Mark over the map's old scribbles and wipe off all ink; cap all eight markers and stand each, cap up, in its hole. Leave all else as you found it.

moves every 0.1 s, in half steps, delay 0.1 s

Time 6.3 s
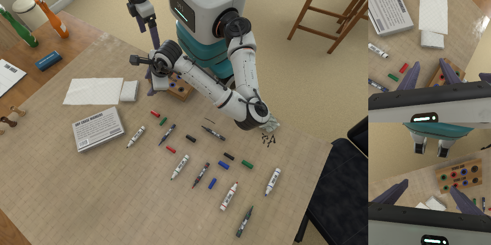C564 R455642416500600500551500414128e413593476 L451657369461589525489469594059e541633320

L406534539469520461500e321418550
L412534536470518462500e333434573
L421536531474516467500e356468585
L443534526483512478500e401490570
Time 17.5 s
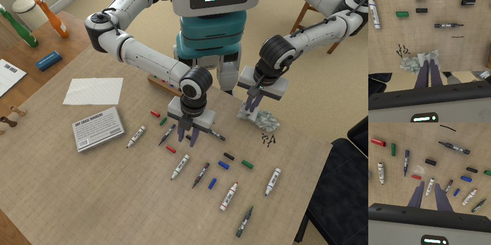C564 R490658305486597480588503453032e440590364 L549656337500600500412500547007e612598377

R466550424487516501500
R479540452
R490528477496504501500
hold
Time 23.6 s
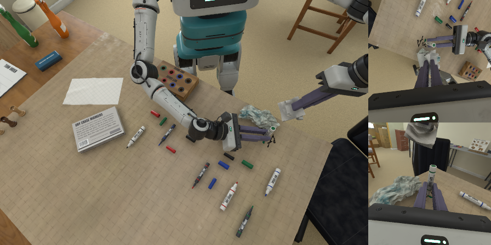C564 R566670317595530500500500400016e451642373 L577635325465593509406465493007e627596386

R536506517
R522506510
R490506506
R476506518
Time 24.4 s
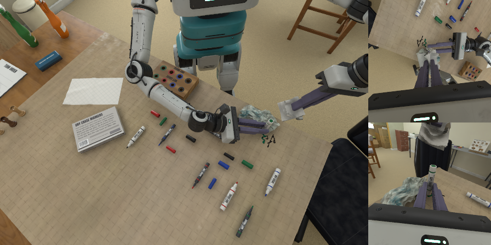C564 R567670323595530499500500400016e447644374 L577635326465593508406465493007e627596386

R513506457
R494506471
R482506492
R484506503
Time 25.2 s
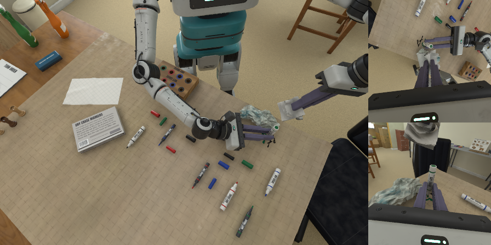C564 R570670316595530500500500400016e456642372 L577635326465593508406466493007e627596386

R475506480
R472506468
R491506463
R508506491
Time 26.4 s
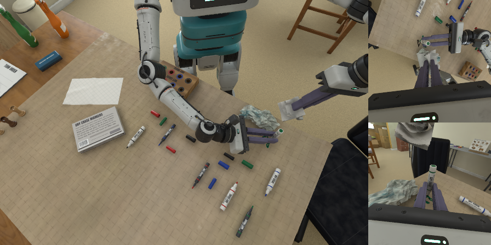C564 R572670314595530500500500400016e459641371 L577635325465593509406465493007e627596386

R524506537
R510506523
R497506505
R496506480
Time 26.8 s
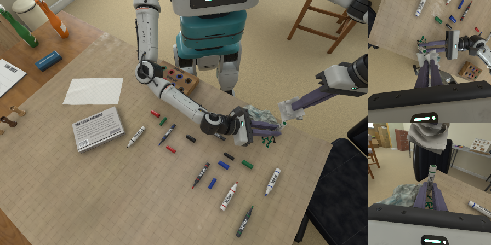C564 R576670321595531500500500400016e457642372 L577635325465593509406465493007e627596386

R503506461
R507506478
R505506503
R497506503
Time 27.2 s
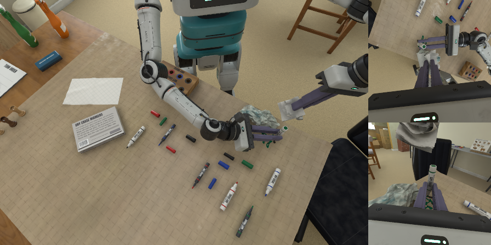C564 R577670316595530501501501400016e462640371 L577635325465593509406466493007e627596386

R491506489
R495506476
R501506473
R496506483
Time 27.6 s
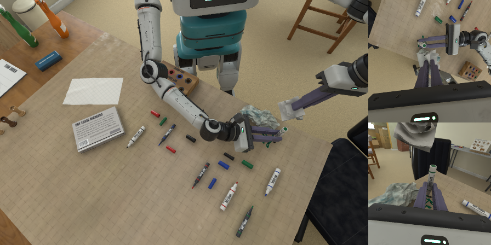C564 R576670315595530501501501400016e463640371 L577635326465593508406466493007e627596386

R488506495
R491506508
R502506517
R505506515
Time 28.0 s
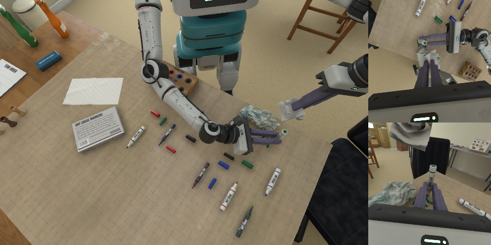C564 R575670313595530500500500400016e463639370 L577635325465593509406465493007e627596386

hold
R501506504
hold
R501504504
R501494504
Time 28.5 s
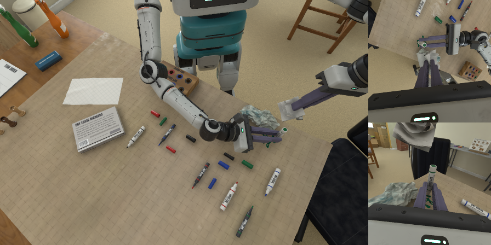C564 R576670315595530500500500400016e462640371 L577635325465593509406465493007e627596386

R500480500
R493454492500500497500
R483440483505504493500 L499502498
R464442462510508484500 L501516492498504494500
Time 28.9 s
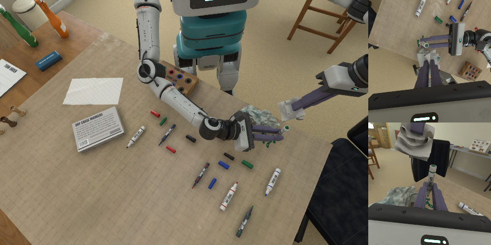C564 R575663314595530500500501400016e460638370 L577635325465593509406465493007e627596386

R446452441515510474500 L500536482495510488500
R429460424519512467500 L500564466490518479500e473504481
R425464419521514466500 L500586455486524472500
R439472436516512473500 L501594449485528468500
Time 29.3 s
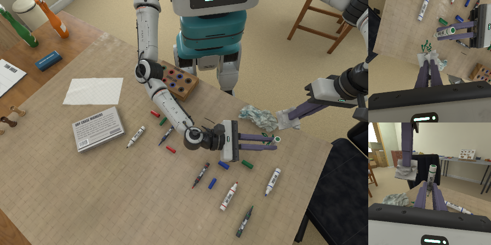C564 R562653300599511494493514401016e458638370 L577646320477597506403477505007e624597383

R461482457510508481500 L501598452487528469500
R482490479 L500590463490520477500
L502582475494512484500
R502500499500500500500 L501574486495506491500
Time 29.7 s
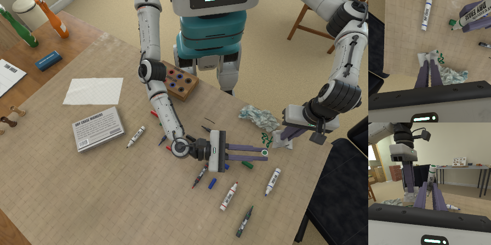C564 R554649292599499490490521403016e461637369 L577666311497600501403497523007e613602378

R500502500 L499564496e497526500
L500546500e501518502
L500530500500500500500e498512501
L500514500e499502498
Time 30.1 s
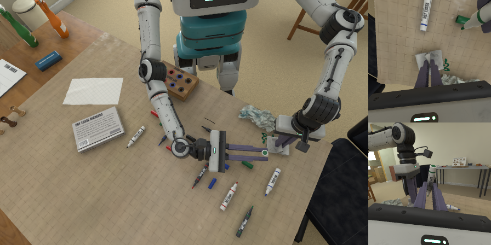C564 R554650292599499490490521403016e462637369 L577678310500600500403500525007e611608377

Le501502502
hold
hold
L496504498
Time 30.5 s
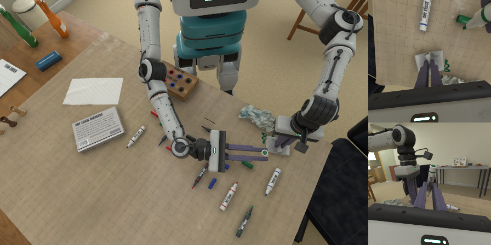C564 R554650293599499490490521403016e462636369 L577679310500600500403500525007e611608377

L465506490
L436508490
L440510528
L461508571
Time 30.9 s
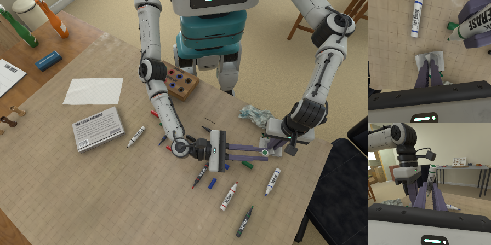C564 R554650293600499490490521403016e462636369 L568680309500600500403500525007e605609375

L465508578
L465508557
L506508516
L558510481
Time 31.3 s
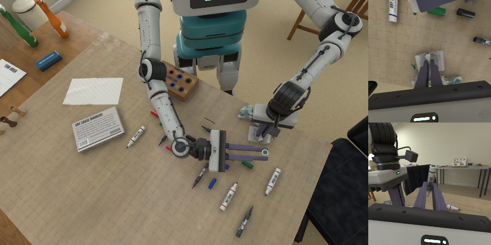C564 R554650293600499490490521403016e462636369 L562680322500600499403500525007e612611378

L593510473
L592510481
L536510495
L473510502
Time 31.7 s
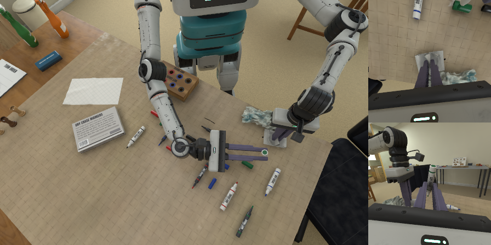C564 R554650293600499490490521403016e462637369 L578680317499600500403499525007e618611381

L441510477
L440510452
L462510462
L485510486
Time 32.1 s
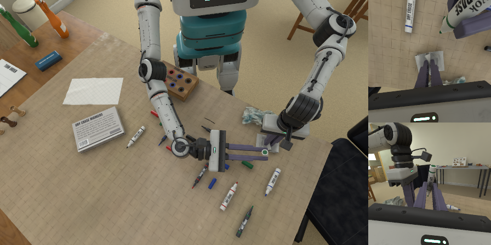C564 R554649293599499490490521403016e462637369 L567680311500600500403500525007e607611376

hold
hold
R496500498 L499498498
R492500497502500499500 L499484498
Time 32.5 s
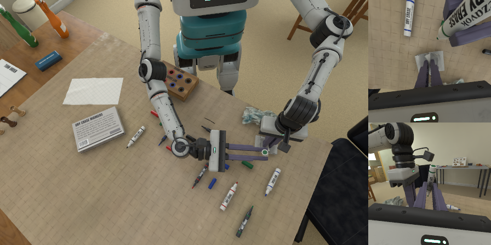C564 R554649293600499490490521403016e462637369 L567680311500600500403500525007e605611375

R490500498 L499460498
R490496501 L497438500
R493498501500498500500 L491428505
L484428512500504500500
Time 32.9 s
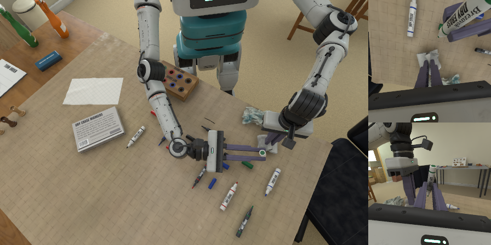C564 R552649292600499490491522403016e460637369 L566670311500600500403500525007e605607375

L461430526500508500500e497464497
L436430539500510500500e489464496
L420438551500514500500e482470494
L414450556500516500500
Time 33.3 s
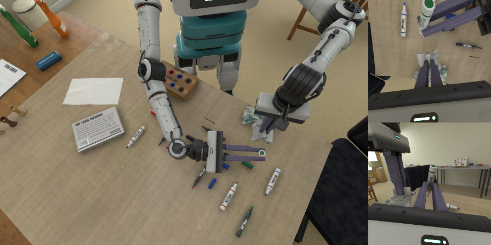C564 R552649292600499491492522403016e461636369 L555655317500600499405500531007e605600374

L415482555502514499500
L417516554503514500500
L417548554501514502500
L418568552501514502500
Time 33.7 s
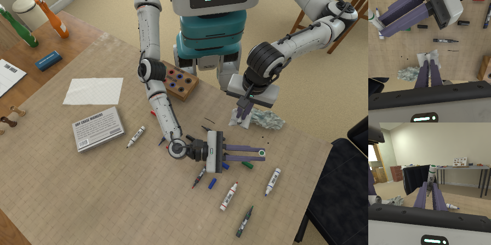C564 R552649292600499491491522403016e461636369 L537653330500600500409500542007e598598373

L432576543501512502500e466538495
L450576530500510500500e475534498
L473574518e489536502
L490568506e494534502
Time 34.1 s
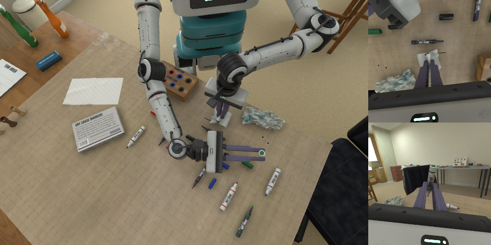C564 R552649292600499491491522403016e461636369 L524670338500600500413500549007e591606372

L498552501
L502534499
L502516499
hold
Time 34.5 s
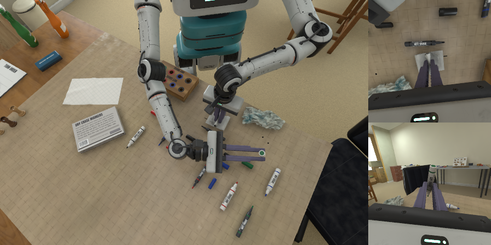C564 R552649292600499491491522403016e461636369 L523680339500600500413500549007e590612372

hold
L494502502
L463504506
L441504509
L484504503
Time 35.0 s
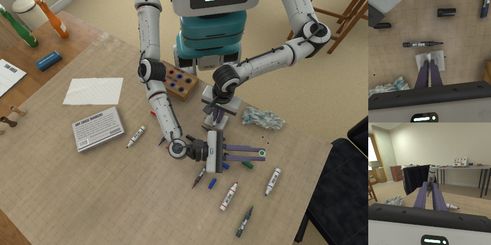C564 R552649292600499491491522403016e461636369 L520680339500600500413500549007e588613372

L534506497
L508506501
L457508511
L454508529
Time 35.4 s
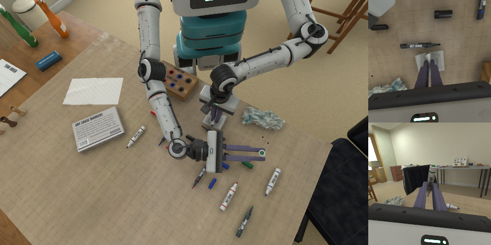C564 R552649293600499491491522403016e461636369 L519680339500600500413500549007e587613372

L477508541
L465508527501500502500
L440508507
L448508501
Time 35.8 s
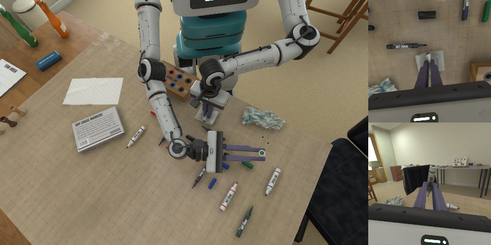C564 R552649293600499491491522403016e461636369 L511680345500600499413500549007e581614372

hold
hold
L497508500
L497506500
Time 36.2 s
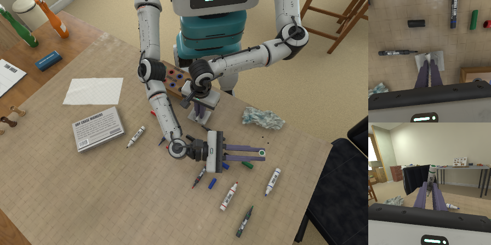C564 R552649293600499491491522403016e461636369 L504680345500600500413500549007e574614372

L497496500
L497480500
L499458498
L503440500
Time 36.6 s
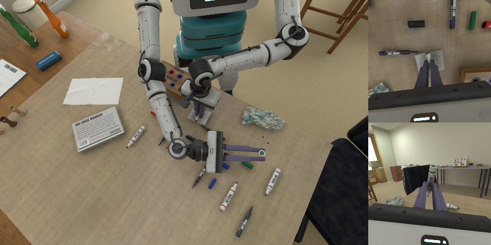C564 R552649292600499491491522403016e461636369 L504678345500600500413500549007e574613372

L510430502501502502500
R501502502 L523426502503506503500e524462495
R509508516497498505500 L552426502504516505500e558466497
R521520537492496515500 L581426504505524509500e588472501
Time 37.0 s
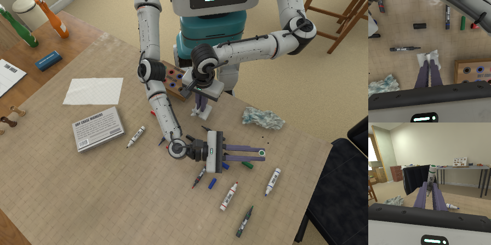C564 R552649292600499491491522403016e461636369 L506664345498600501414498551007e577606371

R539536567484492524500 L603426506508528512500e604478507
R550546589479488531500 L610428508509530513500
R550552591479486531500e476508505 L607432508509530513500e604464526
R545550583481486527500e483492502 L597440508508528512500e591446532
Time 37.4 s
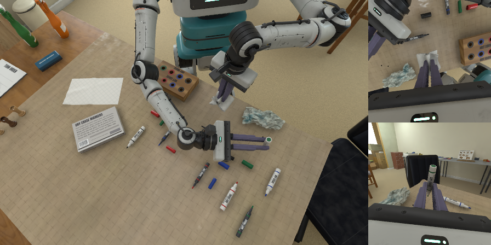C564 R560656306599515495494510401016e452641372 L527647346490599506427489567007e599601373

R529544555489490518500 L573452505505520509500e567462529
R512536526495494510500 L549470502502514506500e536484517
R504532510 L524486500503508503500
R500528506 L508496501
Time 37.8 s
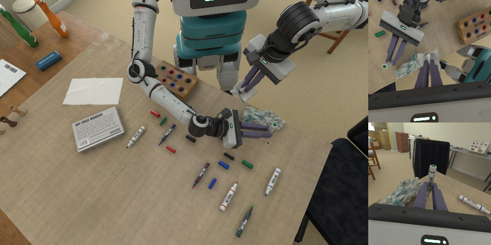C564 R566666318596529500500500400016e450641372 L543637347484598511440481577007e615594379

R495518507
R494508508
R495506507
R497506505
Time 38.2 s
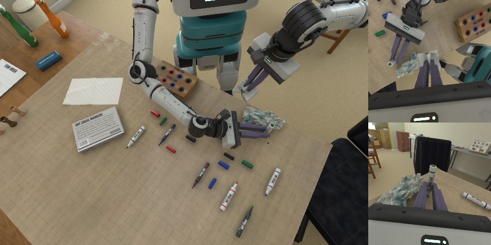C564 R566670319596529500500500400016e450643373 L545636347483598512440480578007e615594379

R497506505
hold
hold
hold
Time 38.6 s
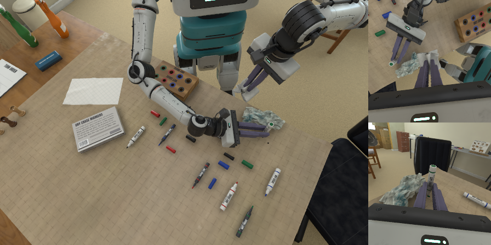C564 R566670320596529500500500400016e449643374 L545636347483598512440480578007e615594379

hold
R505506490
R510506481
R512506477
R510506475
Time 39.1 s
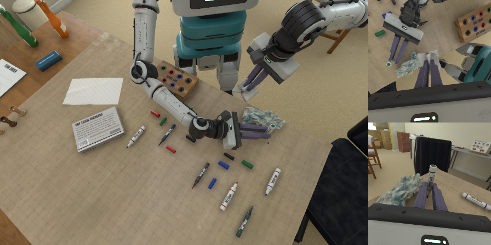C564 R567670318596529501501500400016e452643373 L544636347483598512440480578007e615594379

R513506475
R513506475
R514506477
R513506478
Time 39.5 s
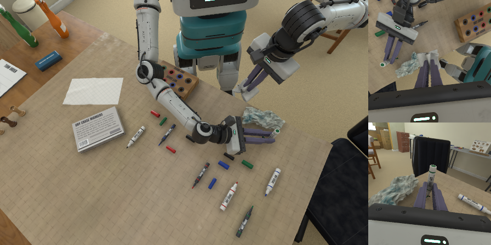C564 R570670313596529501501500400016e458641371 L544636347483598512440480578007e615594379

R505506485
R496506493
R490506504
R486506512
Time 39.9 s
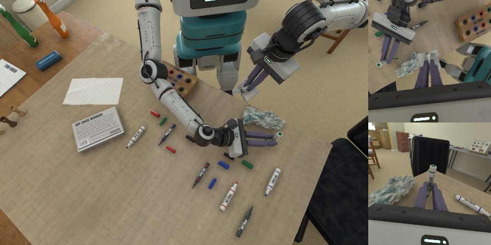C564 R571670311596529501501500400016e462640370 L545636347483598512440480578007e615594379

R484506519
R486506523
R486506523
R486506523
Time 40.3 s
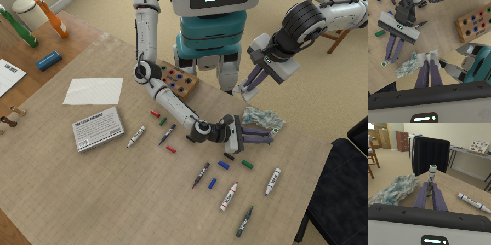C564 R568670315596529500500500400016e456642372 L544636347483598512440480578007e615594379

R484506522
R484506522
R491506514
hold
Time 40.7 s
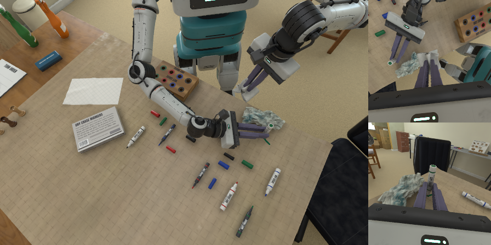C564 R565670319596529500500499400016e449643374 L544636347483598512440480578007e615594379

hold
R498492501 L508510485500492497500
R493480498 L518524469499482493500
R477464483503498503500 L528544447498468489500
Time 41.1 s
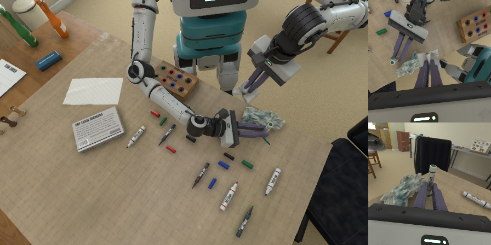C564 R565669320596529501501500400016e449643374 L546638345484598511437481575007e615594379

R456460467504494505500 L539558429497456484500
R433466447508490506500 L546568418497450484500
R419478438509488508500 L546570415493448485500
R431486448508490506500 L544570422493452485500
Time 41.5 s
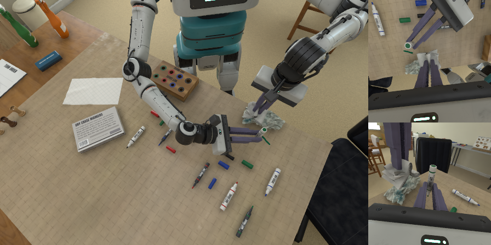C564 R553661311594533507506505400016e447636370 L554651329492600506414491550007e613597377

R451490465505494506500 L537568433492460488500e481518490
R476494481 L524570455493472492500e489518496
L513570478496486495500
L505568490
